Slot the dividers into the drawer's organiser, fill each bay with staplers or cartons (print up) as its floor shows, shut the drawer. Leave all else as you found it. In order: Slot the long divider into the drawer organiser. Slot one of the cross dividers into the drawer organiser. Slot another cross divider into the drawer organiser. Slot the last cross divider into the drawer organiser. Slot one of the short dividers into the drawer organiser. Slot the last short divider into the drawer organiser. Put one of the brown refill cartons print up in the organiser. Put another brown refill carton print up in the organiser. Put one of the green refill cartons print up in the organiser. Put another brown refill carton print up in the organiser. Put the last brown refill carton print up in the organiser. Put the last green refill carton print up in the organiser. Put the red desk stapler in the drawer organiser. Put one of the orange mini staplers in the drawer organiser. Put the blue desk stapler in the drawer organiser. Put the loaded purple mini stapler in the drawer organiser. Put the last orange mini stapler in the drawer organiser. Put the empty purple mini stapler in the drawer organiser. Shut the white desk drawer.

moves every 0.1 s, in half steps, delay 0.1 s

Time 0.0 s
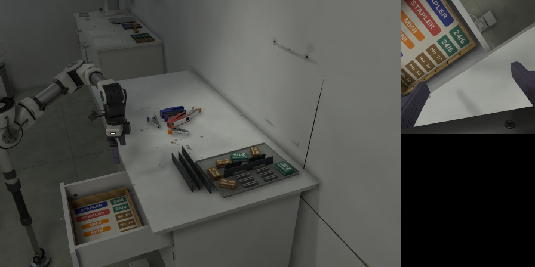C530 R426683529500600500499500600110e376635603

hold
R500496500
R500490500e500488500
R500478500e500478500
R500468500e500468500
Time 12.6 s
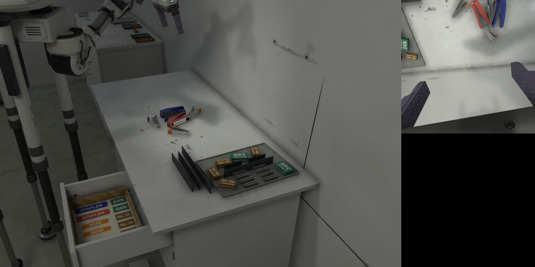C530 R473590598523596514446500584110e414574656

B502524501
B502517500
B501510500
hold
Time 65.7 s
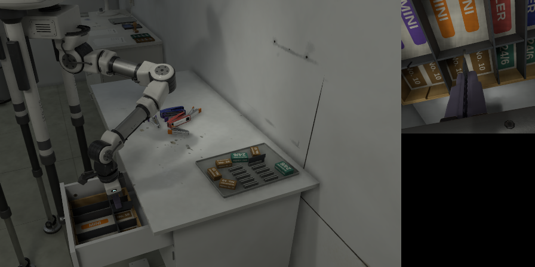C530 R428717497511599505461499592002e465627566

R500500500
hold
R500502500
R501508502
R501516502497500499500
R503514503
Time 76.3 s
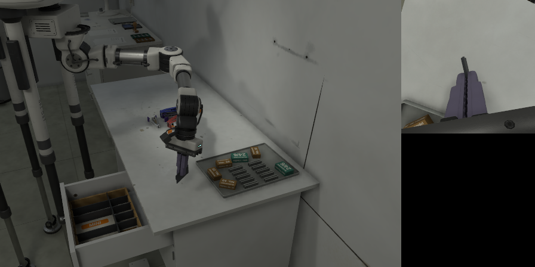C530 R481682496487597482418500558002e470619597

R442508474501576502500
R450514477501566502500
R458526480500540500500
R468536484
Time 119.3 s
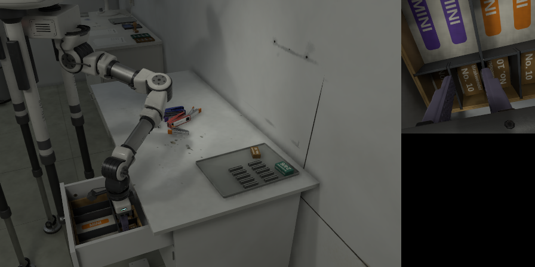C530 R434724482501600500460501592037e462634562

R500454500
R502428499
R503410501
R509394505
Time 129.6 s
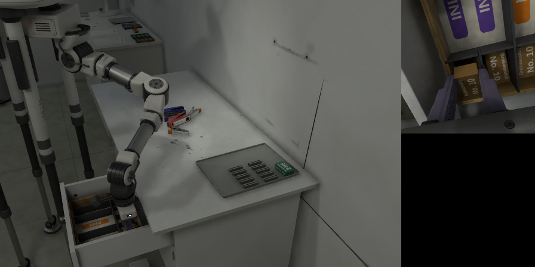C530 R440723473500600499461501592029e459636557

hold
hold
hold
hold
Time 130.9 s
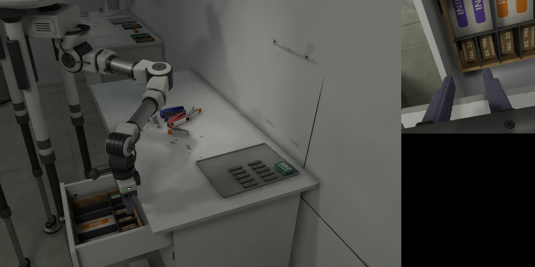C530 R443695474500600499458501591037e463622560

R550462523509440500500
R556474527511424499504
R565484532511418499500e507498521
R571492535511418499500
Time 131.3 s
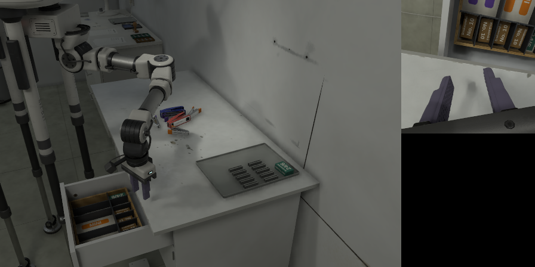C530 R454686479499600506421496562041e465617564

R574498536511418499500
R576498535513418499503
R576498535513418499500
R576498535510418498500
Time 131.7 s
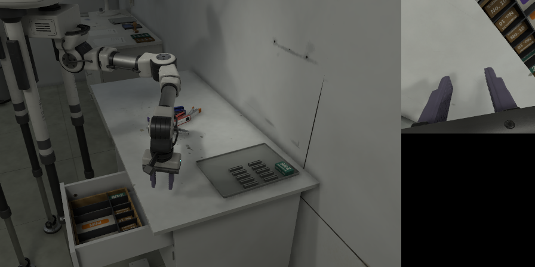C530 R470686487493599512400493504044e466617569

R576498535509418500500
R575498534506418504503
R573498530503418507500
R573498530502418510500
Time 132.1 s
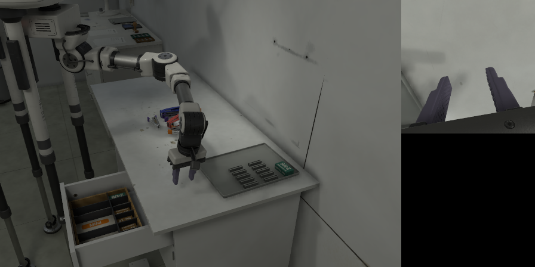C530 R486685494483598511417492445047e467617572

R573498530501418511500
R575500529500418509500
R578498530500418509500
R582498530500418509503
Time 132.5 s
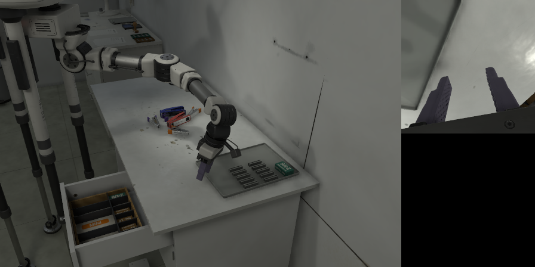C530 R503685501472596497466488407047e468620576

R590498533501418511500
R596498535501418511500
R590498533497422508500
R584498529495426504500
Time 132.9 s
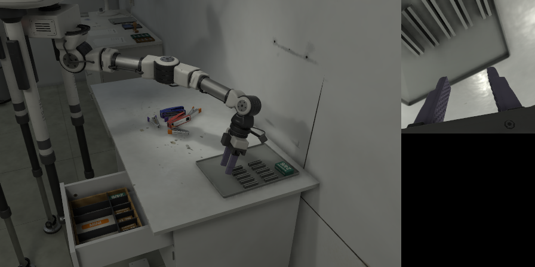C530 R522684508471594479528487405050e468622576

R581498527494424501500
R574498521491420500500
R574498521488418499500
R574496523488418497500
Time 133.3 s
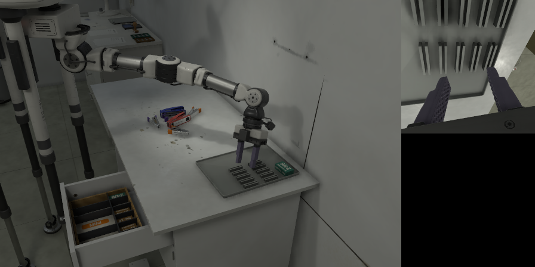C530 R539684514487591461576484437050e469623581

R578496526488418497500
R580496529488418499500
R583498532488416499500
R583498532488418499500
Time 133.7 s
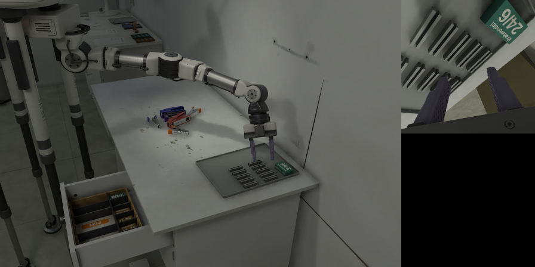C530 R556683520515588454598480494050e470623592

R577496533490424498500
R566496529490436498500
R541496516495462498500
R513500505
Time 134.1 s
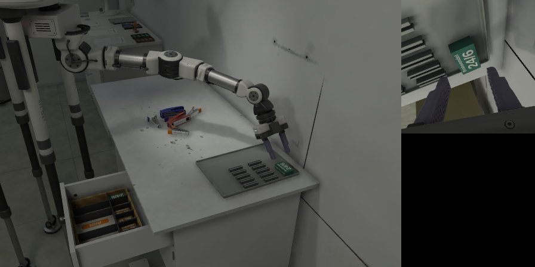C530 R572682527538584461588481544050e470622591

R500500500500498500500
hold
hold
R498518501
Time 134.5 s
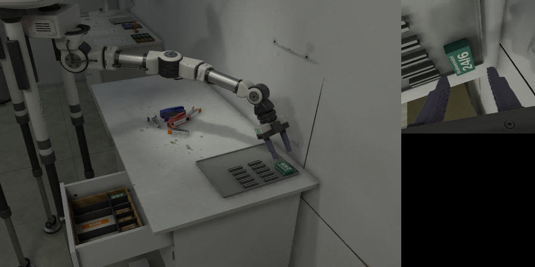C530 R572682527539584462586481547050e470622591

R498536501
R499542503
R499536503
R499532503
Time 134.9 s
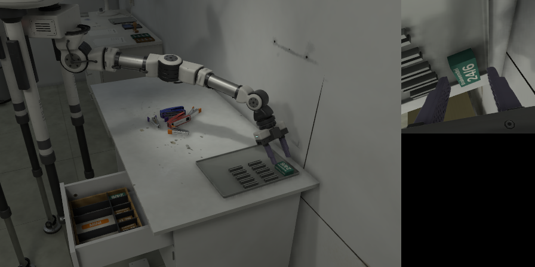C530 R572689527539584462586481546050e470625590

R500526500
R500514500
hold
hold
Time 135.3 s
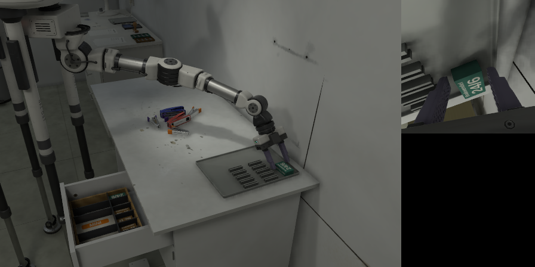C530 R572694527539584462586481546050e469628588

R500500500500502500482
hold
hold
hold
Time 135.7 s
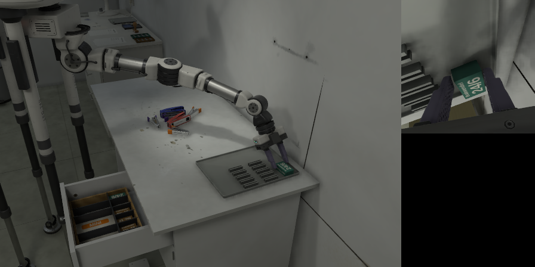C530 R572694527539584462587481546037e469628588

hold
hold
R500500500500500500496
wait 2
R500476500
R495454498
R474446497502508499500
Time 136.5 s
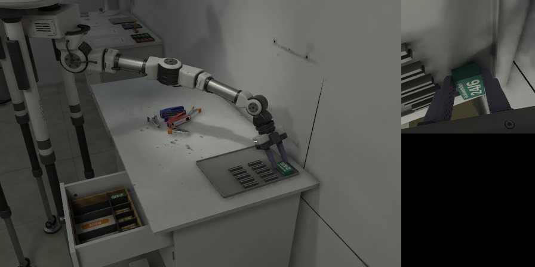C530 R572692527539584462587481546036e469627589

R453456493503522501500
R437472492505546502500
R424484489506570504500
R412492486506584504500
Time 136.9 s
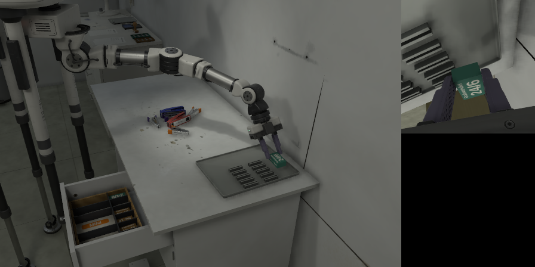C530 R563683526532585458593480529036e470621600

R403498485508586503500
R397500488508586503500
R394500490509586505500
R392500490509586505500
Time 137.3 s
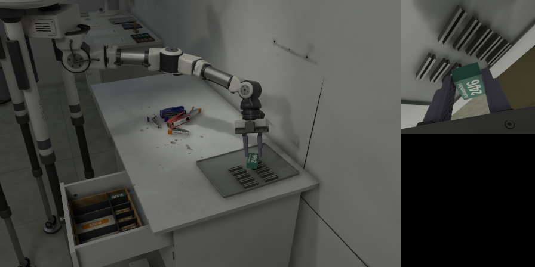C530 R543681523502588453593481469036e470622605

R392500490508586503500
R394500494507586501500
R396500495507586501500
R399500496506586499500
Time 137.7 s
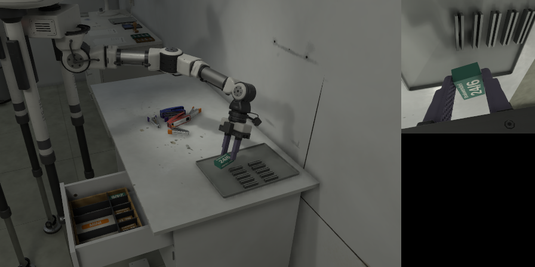C530 R520681521475591466556485419036e470622603

R401500495503586497500
R401498495501586493500
R403498494501586493500
R405498495501584493500
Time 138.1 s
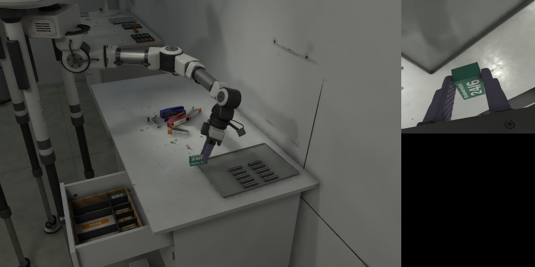C530 R499681521465593489496487401036e470620602

R407500494502584495500
R410500495502584495500e501494482
R409498494501582493500
R411498493501582493500
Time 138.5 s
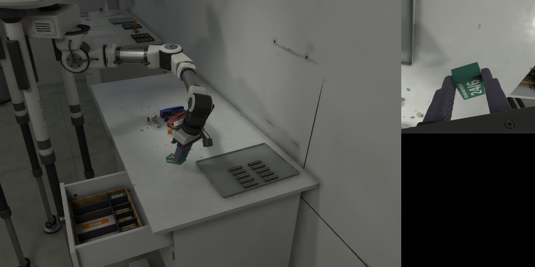C530 R478682520471595512437491423036e470617599

R413498492499582494500
R411500488497582497500
R411498488493582499500
R410498486492584502500
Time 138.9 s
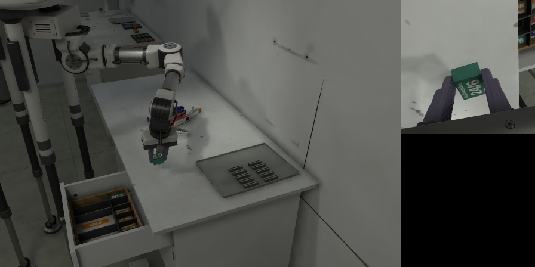C530 R459681518488596524404494474036e470614593

R410498486492584502500
R409500485493582499500e498504461
R412500486493582499500e496504458
R416506486492582502500
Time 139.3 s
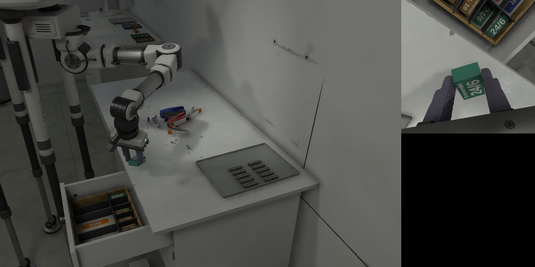C530 R439681515504598521407496537036e470613586

R425514486492580502500
R437524487494576501500
R450538492494568501500
R465566496496540500500
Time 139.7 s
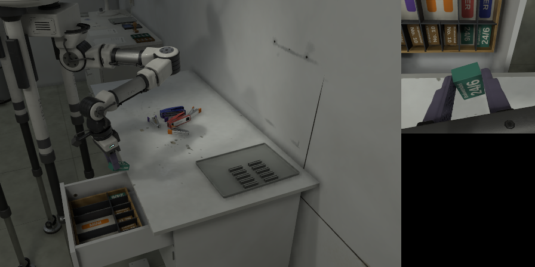C530 R423684512514598511445499583036e468614577

R481592502
R498602505500502500500e495558494
R510596507
R514576507
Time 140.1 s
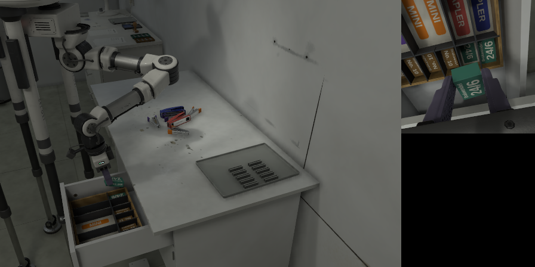C530 R418702512516599506461500592036e467623574

R511552506
R506528504
hold
hold
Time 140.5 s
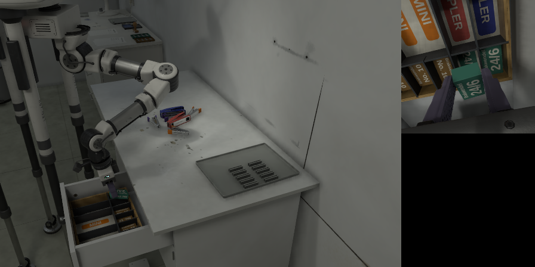C530 R421714513515599506461501592036e467629575

hold
hold
R497518499503498503500
R497538499504498505500
R497544499
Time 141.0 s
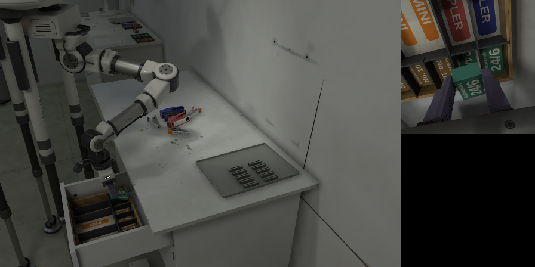C530 R421716513515599507460499592036e467629574

R498540501501500502510
R498524501501500502507
hold
R500506500500500500500
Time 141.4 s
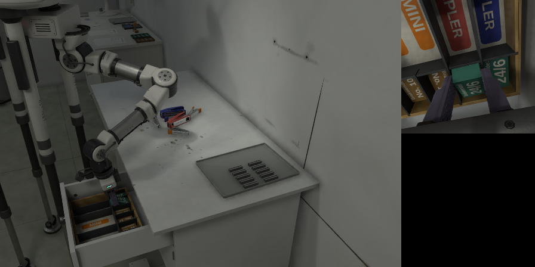C530 R420723513513599508460497591036e466634573

hold
R500498500
hold
hold
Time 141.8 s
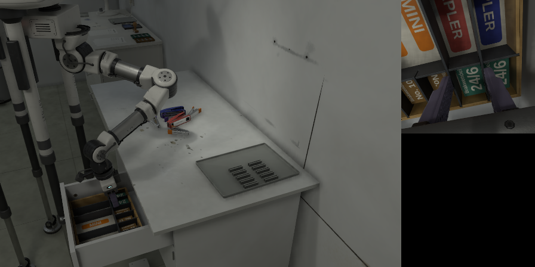C530 R420724513513599508460497592043e466634573

hold
R500480500
R500456500
R500432500
R502414499e510458511
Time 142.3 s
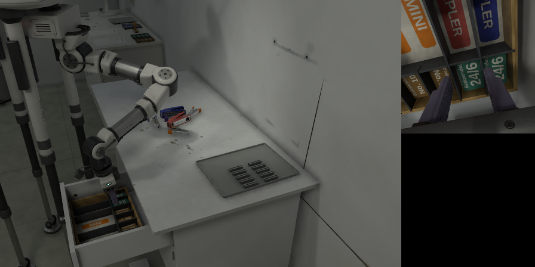C530 R420719513513599508460497592043e466631574

R503398503e510452517
R511390510500500500503
R533398524501496502500
R554414541499494503505
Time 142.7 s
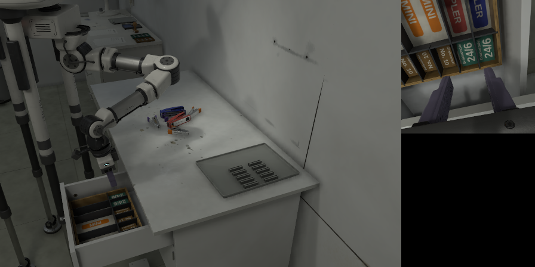C530 R421698514513599508460498592043e469620578

R574442556499492503500
R586470568497490503500
R589488578498490505500e491488632
R583494585497490503504e480496633
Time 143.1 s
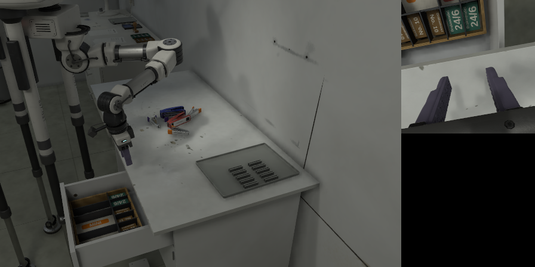C530 R436685525510599507455498589048e470611600

R577494590497490503500
R570494595499492503500
R566496600499492503500
R559496603499492503500
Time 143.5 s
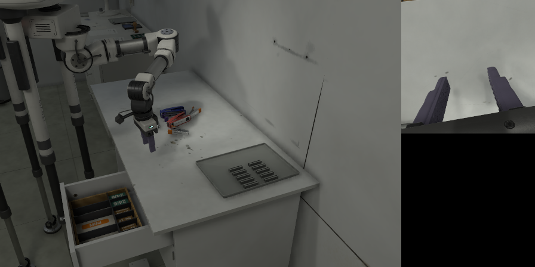C530 R453683544507600506449499586052e464609629

R551496606497492503500
R544496610498492501503e424496608
R537496613498492501500
R530494614499494503500
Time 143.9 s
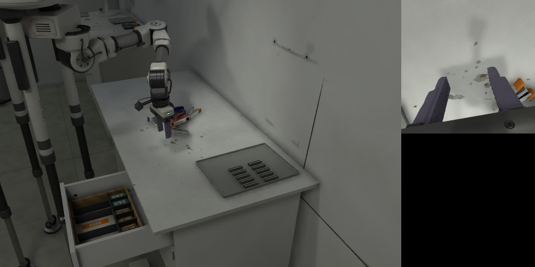C530 R464683568505600504444499583052e449607653

R525494616497492503500
R519494617497490503500
R514494617497488503500e401496563
R509494610497490503500e410502548
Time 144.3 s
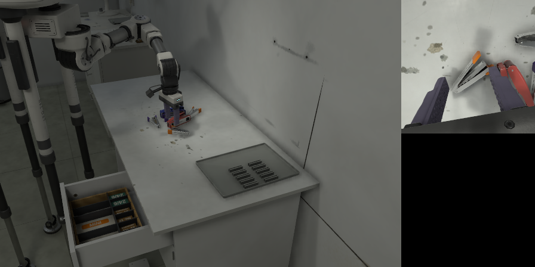C530 R470681593502600502439500579055e429605671

R507496591499492503500
R503498569499494503500
R502500537
R501500513
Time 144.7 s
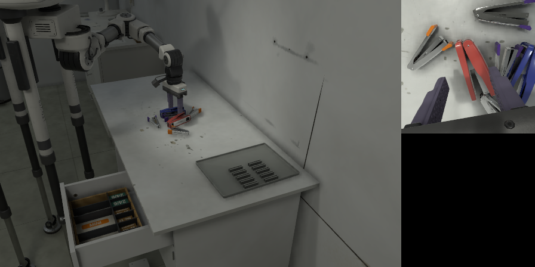C530 R471680613500600500434500575055e412605679

R500500500
hold
R500502500
R500518500
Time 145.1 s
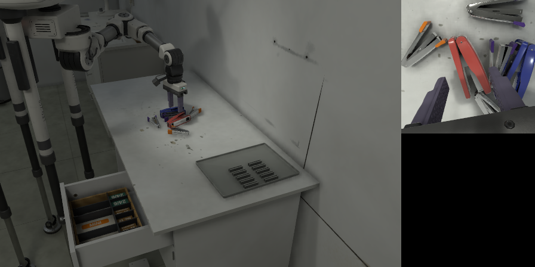C530 R471680614500600500434500575055e411605679

R498536501
R498544501
R498544501
R497536499
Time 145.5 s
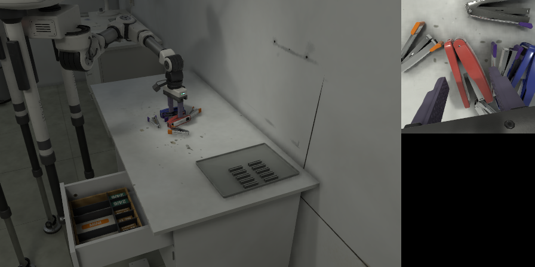C530 R471688614500600500434500575055e412608679

R499526498
R500514500
hold
hold
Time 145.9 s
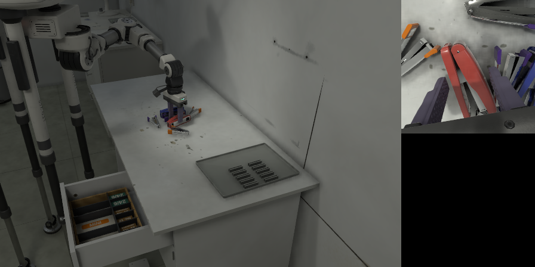C530 R471693614500600500434500575055e413611679

R500500500500498500477
hold
hold
hold
hold
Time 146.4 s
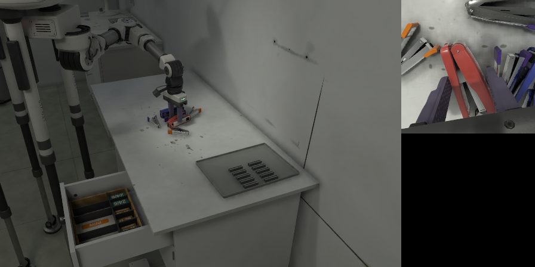C530 R471693614500600500433500574042e413611679

hold
hold
hold
R500480500
R499460494
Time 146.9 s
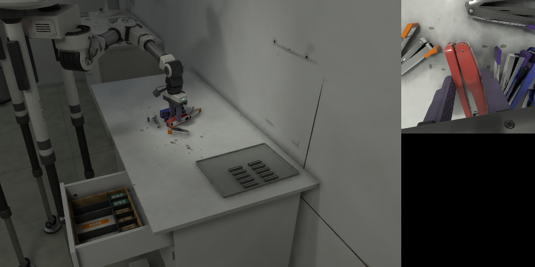C530 R471692614500600500433500574035e413611679

R493450470504498505500
R486452440511494515500
R480466414520488528500
R473484398526482537500
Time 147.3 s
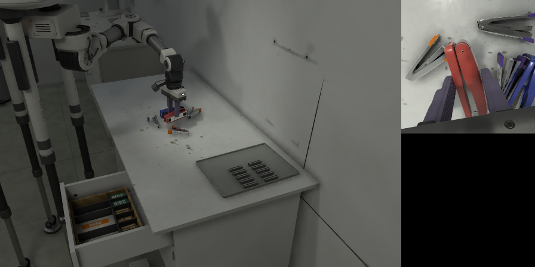C530 R468683606492600506431490572035e419605676

R469496391528482538500
R469500391526484537500
R469500391525484535500
R471498390525484535500
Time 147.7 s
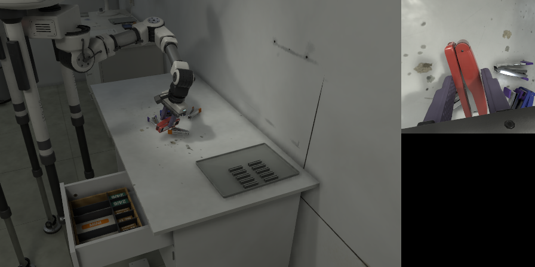C530 R462682582463590522430457557035e448604653

R470498388525484535500
R470498388525484535500e560526367
R471498390525482535500e546520366
R473498389525482535500e534534370
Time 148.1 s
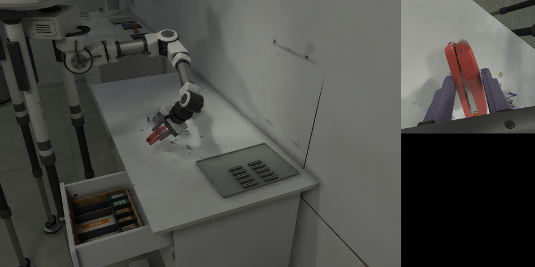C530 R456681558438572532439430538035e465611625

R472508392526482537500e520556376
R474518400523484536500e508568384
R483530429515490522500
R490538460506496508500
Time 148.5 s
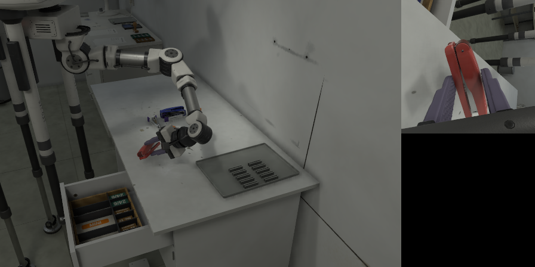C530 R451683536418546533457411517035e470621598

R498532486
R501520497
R500514500
R500512500499500498513
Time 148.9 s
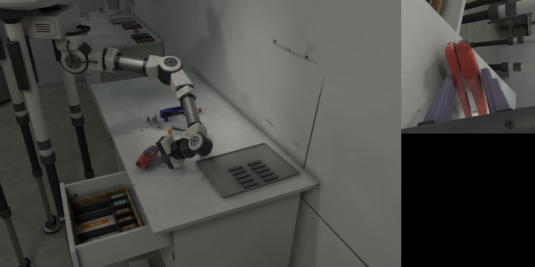C530 R450689533417545533458411516035e469627591

R501508502
hold
hold
hold
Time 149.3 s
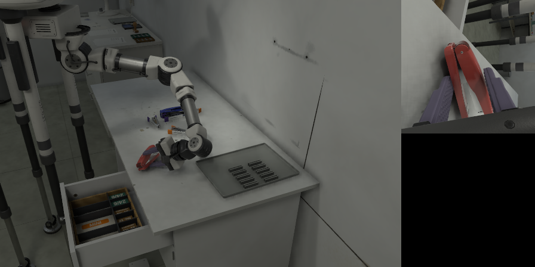C530 R450691533417545533457411516047e469628591

hold
R502500499
R511500495
R518498492
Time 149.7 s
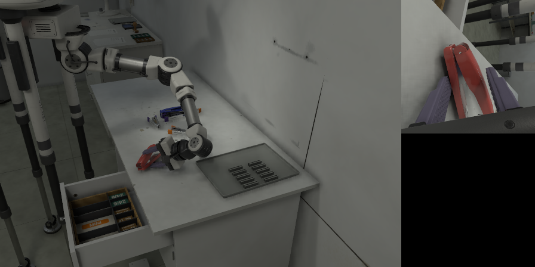C530 R450691533417545533458411516048e469628591

R522494490498500496500
R523488492494500487497
R523472492487500466500
R519460493479500450496
